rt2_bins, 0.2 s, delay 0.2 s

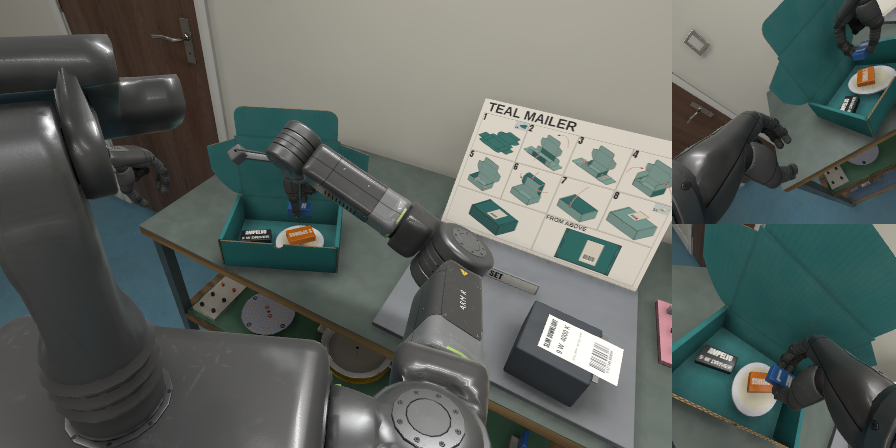R 583 -32 918, -1 0 -100, 100 2 -1, 21, tips 15 29 124, 23 65 125, 6 65 125, -10 43 56, -22 42 51. L 546 261 953, 16 -8 -98, -89 42 -18, 32, tips 15 -23 125, 24 -70 125, 6 -70 126, -10 -40 66, -21 -39 59. Base. Camera -83 -154 1441, 76 5 -65, 8 -100 3

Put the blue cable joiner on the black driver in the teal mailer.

0 130 154 106 128 128 137 238 128 128 128 128 128 128 128 128 128 128 128 128 128 128 128 128 128 128 128 128 128 170 128 128 128 128 128 128 128 128 128 128 128 128 128 128 128 128 128 128
